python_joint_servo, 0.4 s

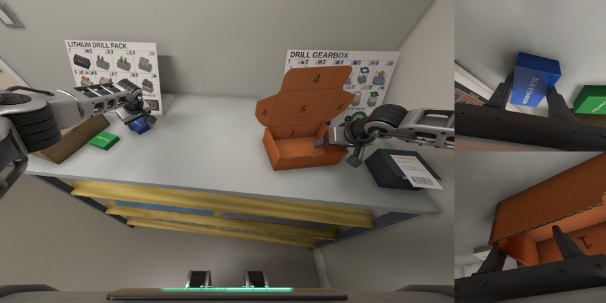R joints 100 70 -123 106 -116 47 -127, 488 -368 911, 45 -3 -89, 8 100 0, 74. L joints 81 29 -107 39 -107 60 -108, 646 401 880, 28 38 -88, -77 63 3, 55. Torso joints 451. Base. Head 0 50. Camera 117 0 1319, 64 0 -77, 0 -100 0
right.servo_j([1.741, 1.226, -2.143, 1.843, -2.030, 0.826, -2.223])
right.gripper.move(0.074)
left.servo_j([1.411, 0.501, -1.859, 0.682, -1.872, 1.055, -1.884])
left.gripper.move(0.055)
torso.move(0.451)
base.move(0.000, 0.000, 0.000)
head.move(0.000, 0.872)

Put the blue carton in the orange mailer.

right.servo_j([1.725, 1.134, -2.146, 2.002, -2.180, 0.915, -1.949])
right.gripper.move(0.069)
left.servo_j([1.434, 0.533, -1.865, 0.747, -1.883, 1.071, -1.863])
left.gripper.move(0.052)
torso.move(0.452)
head.move(0.001, 0.869)
